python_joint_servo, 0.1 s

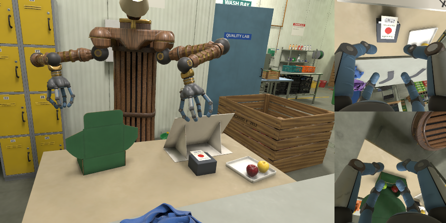R joints 89 81 -90 134 85 -84 -54, 489 -372 269, 13 17 -98, -16 98 15, 49, tips 0 -35 179, 35 0 179, 0 34 179, -35 0 179. L joints 63 103 -101 110 77 -79 31, 695 440 307, 22 30 -93, -93 34 -11, 94, tips 0 57 179, 56 0 179, 0 -57 179, -57 0 179. Torso joints 378. Base. Camera 1857 249 682, -96 2 -29, 1 100 5
right.servo_j([1.551, 1.408, -1.568, 2.345, 1.485, -1.474, -0.936])
right.gripper.move(0.049)
right.move_thumb(0.000, -0.035, 0.179)
right.move_index(0.035, 0.000, 0.179)
right.move_middle(0.000, 0.034, 0.179)
right.move_ring(-0.035, 0.000, 0.179)
left.servo_j([1.097, 1.801, -1.765, 1.927, 1.338, -1.383, 0.544])
left.gripper.move(0.094)
left.move_thumb(0.000, 0.057, 0.179)
left.move_index(0.056, 0.000, 0.179)
left.move_middle(0.000, -0.057, 0.179)
left.move_ring(-0.057, 0.000, 0.179)
torso.move(0.378)
base.move(0.000, 0.000, 0.000)

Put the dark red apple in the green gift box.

right.servo_j([1.550, 1.407, -1.570, 2.344, 1.482, -1.473, -0.936])
right.move_middle(0.000, 0.034, 0.178)
left.servo_j([1.171, 1.762, -1.787, 1.850, 1.313, -1.309, 0.415])
left.move_thumb(0.000, 0.056, 0.179)
torso.move(0.379)
